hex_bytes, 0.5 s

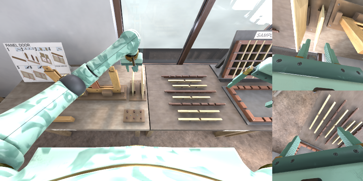R 420 284 185, 0 100 0, -71 0 71, 110. L -23 392 432, 0 97 25, -100 0 1, 42. Base. Head 0 55. Camera 612, 0 82 57, 100 0 0

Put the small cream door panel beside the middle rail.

80080080080080080000089E7E9A847AD7EE7FF9F3800800800800800
